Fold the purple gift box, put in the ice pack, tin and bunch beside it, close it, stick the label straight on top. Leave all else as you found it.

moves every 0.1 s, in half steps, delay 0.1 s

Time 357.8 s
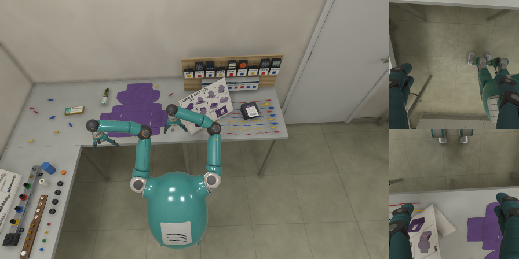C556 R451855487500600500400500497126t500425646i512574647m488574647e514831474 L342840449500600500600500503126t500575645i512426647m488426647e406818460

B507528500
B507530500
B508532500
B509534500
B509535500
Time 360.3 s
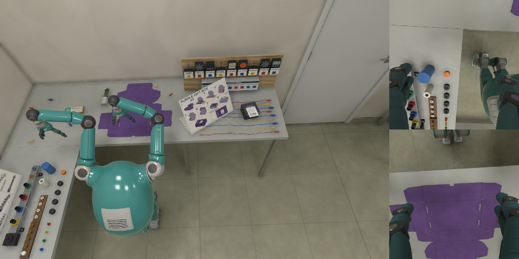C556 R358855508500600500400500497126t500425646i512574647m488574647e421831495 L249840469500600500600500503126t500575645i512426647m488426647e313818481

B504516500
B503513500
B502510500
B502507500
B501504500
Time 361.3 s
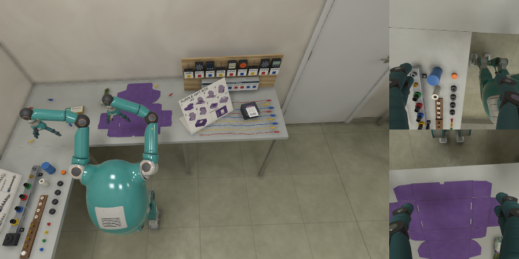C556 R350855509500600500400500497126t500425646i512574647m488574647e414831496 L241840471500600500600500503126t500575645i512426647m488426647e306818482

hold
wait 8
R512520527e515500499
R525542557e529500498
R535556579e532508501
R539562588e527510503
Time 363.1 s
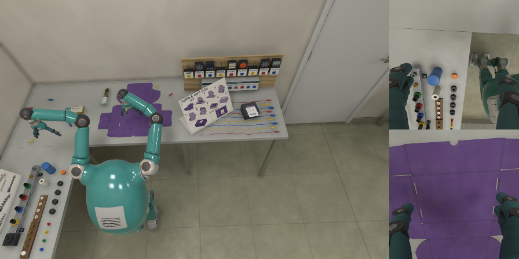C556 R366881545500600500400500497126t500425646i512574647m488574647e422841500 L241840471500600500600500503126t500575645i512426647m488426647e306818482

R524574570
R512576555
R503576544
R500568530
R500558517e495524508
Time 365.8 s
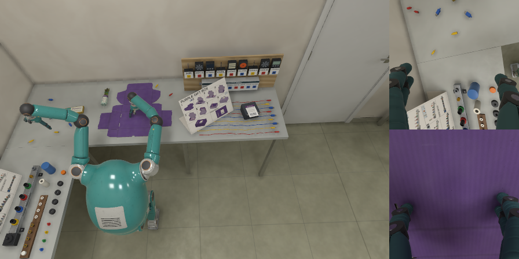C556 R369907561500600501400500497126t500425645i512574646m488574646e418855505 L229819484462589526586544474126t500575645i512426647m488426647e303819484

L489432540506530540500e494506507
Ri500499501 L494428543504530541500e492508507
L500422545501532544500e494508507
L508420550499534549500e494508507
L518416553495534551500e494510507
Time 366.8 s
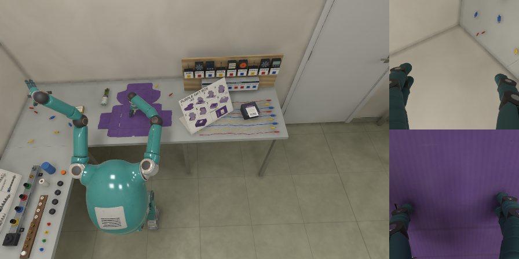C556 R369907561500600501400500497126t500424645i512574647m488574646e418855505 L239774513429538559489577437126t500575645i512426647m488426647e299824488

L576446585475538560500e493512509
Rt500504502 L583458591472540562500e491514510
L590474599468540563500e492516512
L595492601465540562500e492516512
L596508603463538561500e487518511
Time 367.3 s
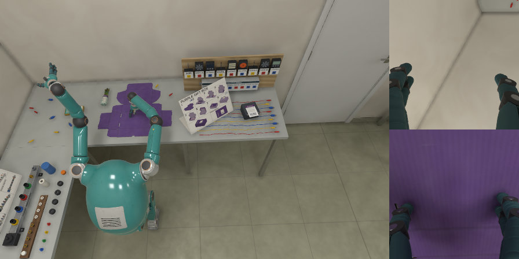C556 R369907561500600501400500497126t500425646i512574646m488574646e418855505 L262763538437518576431533435126t500575645i512426647m488426647e297827491

L586520600468532557500e483518513
Ri500498501 L556518584481518546500e474520512
L516500556505498530500e459518511
L479472523533482515500e445518507
Rm500499501 L462456501553476506500e442518504
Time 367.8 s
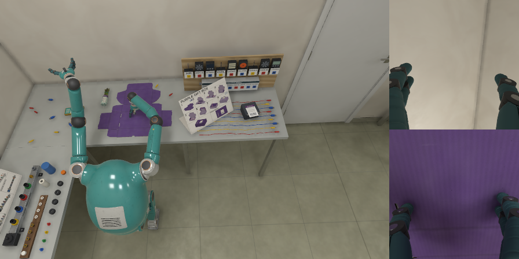C556 R369907561500600501400500497126t500425646i512574646m488574646e418855505 L273762556437501578422501437126t500575645i512426647m488426647e288832493

L464454496562478507500e437520502
L477460500564484513500e431518498
L489474510559494516500e430520494
L499490522551502522500e433522493
L509500529541506532500e431522487
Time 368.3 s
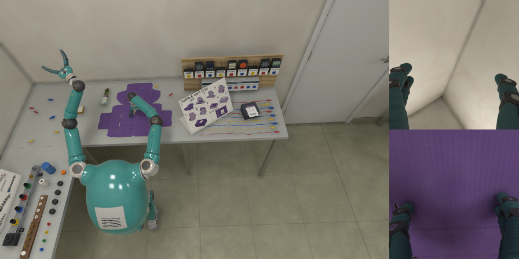C556 R369907561500600501400500497126t500425646i512574647m488574647e418855505 L268752556433454558427527437126t500575645i512426647m488426647e271837492

L515508535531510544500e430518483
Rm500499500 L522512541519512557500e427518476
L526510542505510566500e429518469
Rt500504501 L525504533497508567500e440510469
L523496521491504563500e451506471
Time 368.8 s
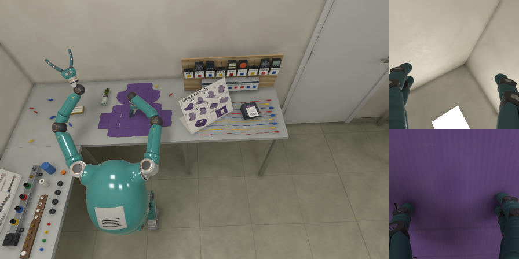C556 R369907561500600501400500497126t500425645i512574647m488574647e418855505 L275753565473420554416493447126t500575645i512426647m488426647e253841485

L523490511490502559500e461504474
L522490502492500558500e466504476
L518498498491500557500e465504475
L516508496491498557500e466504472
L513518495491498557500e469504473
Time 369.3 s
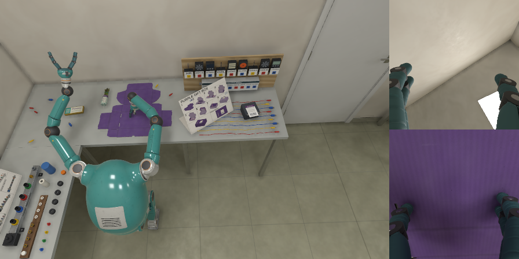C556 R369907561500600501400500497126t500425645i512574647m488574647e418855505 L281752565516422561433446449126t500575645i512426647m488426647e243842478

Rt500504502 L509528497488496555500e472502476
L507534495488496554500
L506542493490498553500
Ri500498501 L504548494489498551500
L505552496486500548500e484498480
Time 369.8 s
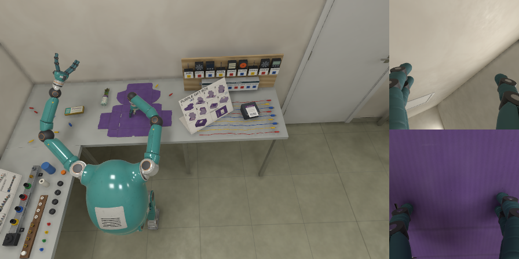C556 R369907561500600501400500497126t500425645i512574647m488574647e418855505 L284762564547446569471416454126t500575645i512426647m488426647e236843471

L509550497482502545500e491498488
L516554503477502541500e499494496
L518554508472502534500e506486500
L519552510468500529500e512484504
L516550513467496525500e516482509
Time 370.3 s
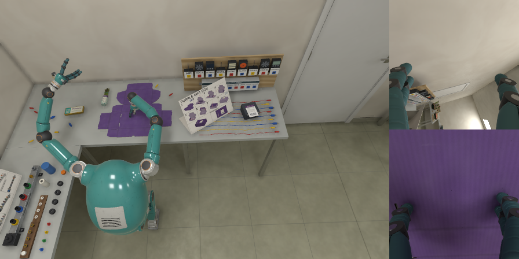C556 R369907561500600501400500497126t500425645i512574647m488574647e418855505 L288777564562482577503403475126t500575645i512426647m488426647e236841470

Rt500505502 L507546514465490519500e519480510
L501544515463486516500e521478509
Ri500497501 L492540514465482515500e521480509
L487536511466480512500e522476509
L479532508467476510500e522478507
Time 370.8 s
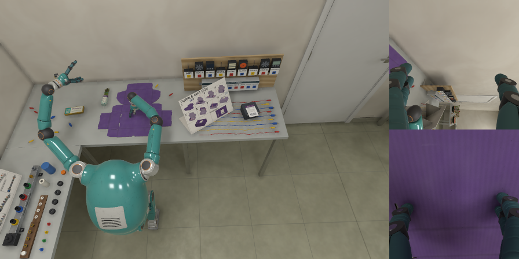C556 R369907561500600501400500497126t500425645i512574647m488574647e418855505 L287789567550517585518402509126t500575645i512426647m488426647e241836472

L474528505469474509500e522480507
L471522502472474506500e518480504
L471520498475474503500e516482503
L468516495478472504500e516484503
L470512494480472503500e518482502
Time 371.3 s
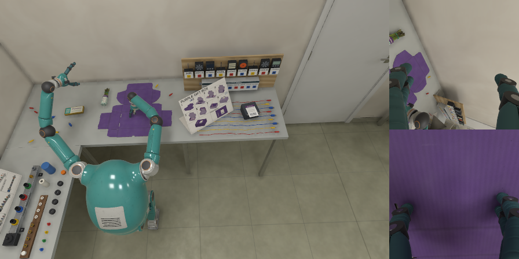C556 R369907561500600501400500497126t500425645i512574646m488574647e418855505 L278796566527541587517409538126t500575645i512426647m488426647e246831473

L472508493484474502500e515484501
L471508491485474501500e513486501
L473506491487476500500e511490502
L478504491489478500500
L480502492491482499500
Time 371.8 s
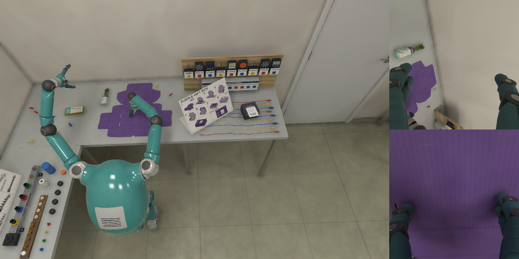C556 R369907561500600501400500497126t500425645i512574646m488574647e418855505 L270798563507553585506415552126t500575645i512426647m488426647e249827474

L484502491493484498500
L485504493494486500500
L490502495496490500500
L493500498497492499500
L496502500
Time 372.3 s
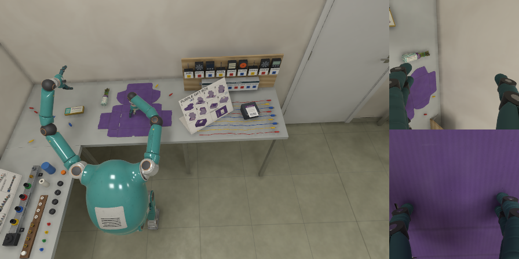C556 R369907561500600501400500497126t500425645i512574646m488574647e418855505 L267798561498557582499418557126t500575645i512426647m488426647e250825473

L498502501498498501500
L499502503
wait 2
Rm500498501
hold
L500504506
hold
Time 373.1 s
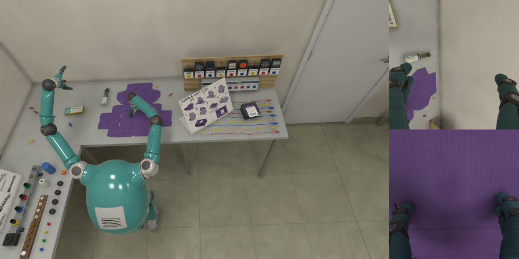C556 R369907561500600501400500497126t500425645i512574646m488574647e418855505 L266798560497557582498418557126t500575645i512426647m488426647e251825473

Ri500497502
hold
hold
Ri500497501 L520530480491500499500t500494500i500506500m500506500
L542558452482500498500t500488500i500512500m500512500
L554572439478500499500t500488500i500512500m500512500
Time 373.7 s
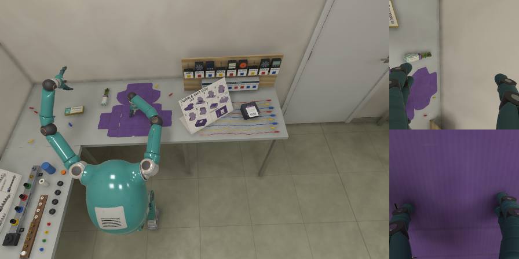C556 R369907561500600501400500497126t500425645i512574647m488574647e418855505 L270803557498561579498421561125t500572646i512430647m488430647e248827472

R499518498 L557576436477500500500t500490500i500511500m500511500
R493518486 L559580434474500499500t500493500i500511500m500511500
R485518471 L559580434473502497500t500495500i500511500m500511500
R482518462497500497500m500499500 L559578434474502499500t500495500i500511500m500511500
R482516462i500497501 L558578432474500499500t500494500i500511498m500511498
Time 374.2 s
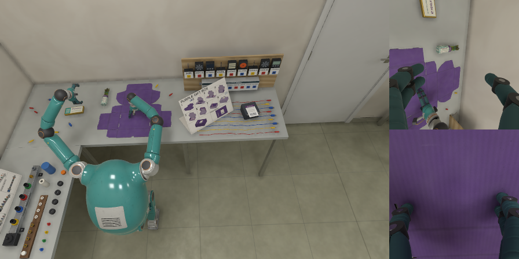C556 R367907557500600501400500497126t500425645i512574647m488574647e420854505 L285824539498576565498435576092t500558646i512448647m488448647e243832471

R482516464 L561578433474500499500t500492499i500511493m500511493e497502499
R482516462t500505502 L559578434474500499500t500492499i500512488m500512488e499498498
R482516462 L558576432474500499500t500491498i500512486m500512486
R482516462 L559578434473500497500t500491495i500511490m500511490
R482516462 L559580434473500497500t500491492i500504495m500504495
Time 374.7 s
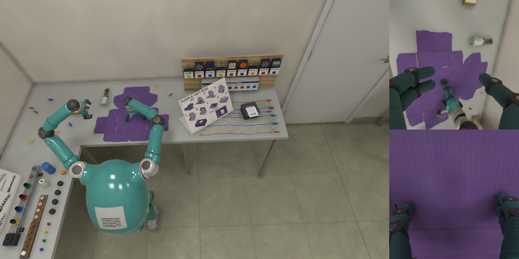C556 R362907548500600501400500497126t500425646i512574646m488574646e422853504 L302845520498589546497454589061t500546644i512467634m488467634e244833473

R481516460m500498501 L559578434476502498500t500490488i500503498m500503498
R481516460 L559578434476502498500t500489489
R482516464 L557578434476500498500t500491495e524506523
R489516476 L552580438477500500500t500496503i500507498m500507498e524506523
R495516487 L548580444480500499500t500504502i500501500m500501500
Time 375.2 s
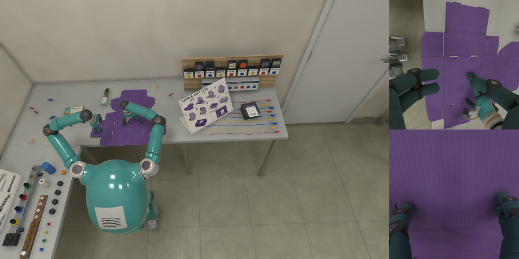C556 R358907539500600501400500497126t500425646i512574646m488574646e423853504 L318867501499597526497474596041t500530631i512472630m488472630e249835479

L540580458487500499500t500501497
Rm500498501 L532582467491500499500t500499495
Rt500505502 L526582473t500497497
L521580477t500499500i500501500m500501500
L517570483t500499500i500499501m500499501
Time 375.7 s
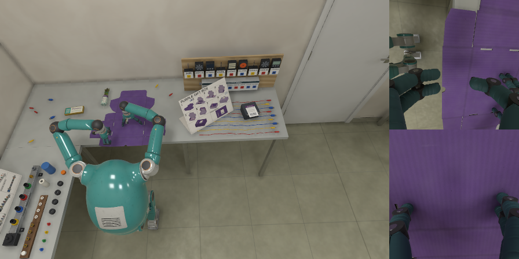C556 R357907539500600501400500497126t500425645i512574647m488574647e423853504 L327889490499598517497483598040t500530630i512473630m488473630e255842487

L514556486e514514514
L508532493i500499500m500499500
L501510497
L500502500
hold
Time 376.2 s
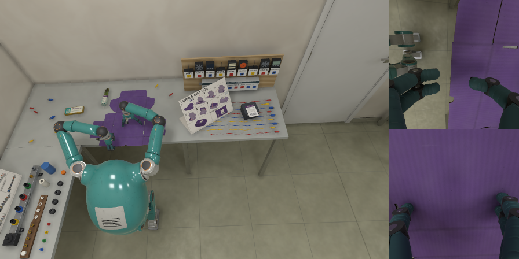C556 R357907539500600501400500497126t500425645i512574647m488574647e423853504 L330899488499598517497483598040t500529630i512472630m488472630e257844489

L503502503
R500522496 L514516508511502500500
R500526496e500502500 L526532512520502501500
R500528496t500505502e498502501 L531538514522502501500
R501528497e499510503 L529538515519500499500
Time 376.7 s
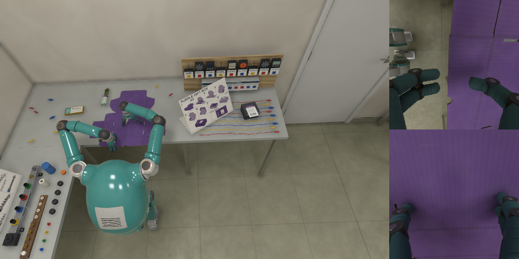C556 R357907539500600501400500497126t500425645i512574646m488574647e423852504 L335905490499596529498471596040t500529630i512472630m488472630e264845493

R502528499i500496501 L524536513515500499500
R503528501 L519530510511500500500
L514522514506500500500
Ri500496502 L509514520
L502502523
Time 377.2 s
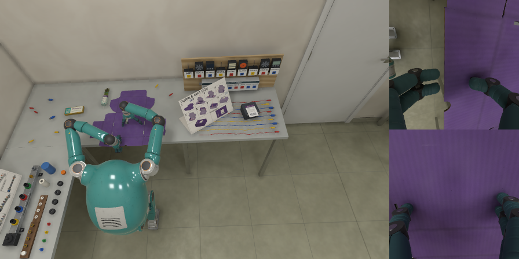C556 R357907539500600501400500497126t500425645i512574646m488574646e423852504 L340912494499593537498463593040t500529630i512472630m488472630e270848497

L496488523497500499500
L491472522494500500500
L487462524491500499500
L486458525489500500500i500501500m500501500
L483460523487500500500
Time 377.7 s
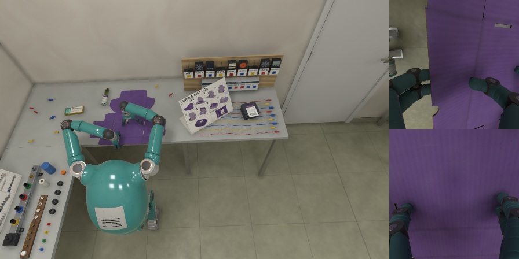C556 R357907539500600501400500497126t500425645i512575646m488574646e423852504 L337904499500595531498469595043t500529630i512470631m488470631e264847494

L489474517i500503499m500503499
Li500504499m500504499
Ri500495502
Li500505498m500505498
Lm500505498
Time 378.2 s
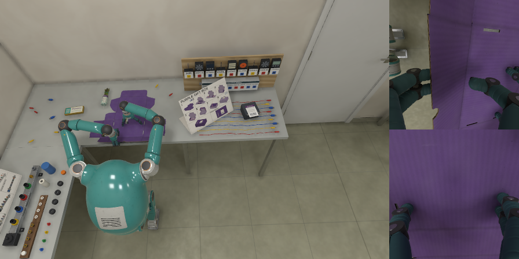C556 R357907539500600501400500498126t500425645i512575646m488574646e423852504 L336901500499596528498472596042t500529630i512470632m488470632e263846493

L493494511496502500500i500505498m500505498
R504532499m500497502 L483480528491502499500m500505498
R504534499 L472470546487502500500
R502536499i500494503 L470468564487502500500i500505498e478496487
L473474578487500500500
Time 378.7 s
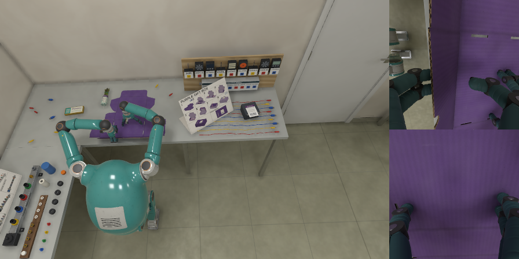C556 R357907539500600501400500498126t500425645i512575646m488574647e423852504 L332896508500598521499479598041t500529630i512472631m488472631e258846491

L481488586
Rt500506502m500497501 L487506586m500504498
L494520575
L495522551500500500500
Rt500506503 L490504508497500499500
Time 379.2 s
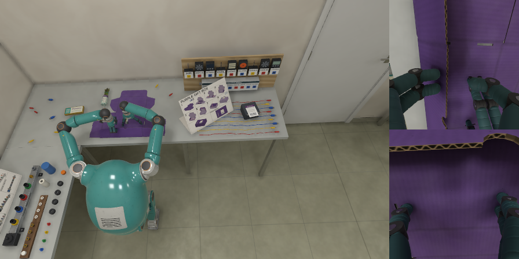C556 R357907539500600501400500498126t500424645i512574647m488574647e423852504 L329897526500599517499483599039t500529630i512473630m488474629e259849492

Rt500507503i500494502 L476488464492500501500m500502500
Rm500497500 L458490432487500500500i500501500
L442502423485500499500m500500502
L424516432483500500500i500499501m500499502e428502450
Ri500494502 L417522454483500500500i500498501m500498501
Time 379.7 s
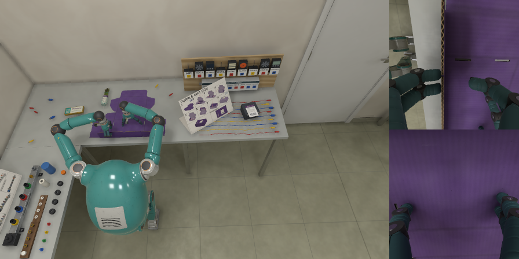C556 R357907539500600501400500498126t500424645i512574647m488574646e423852504 L316896509500600506499494600037t500529630i512475629m488475630e246849484

L426518491487500500500i500498501m500498500
L445510529492500501500i500498501m500498500
Rt500508503i500494502 L475500558
Rm500498502 L504496575
L533498573
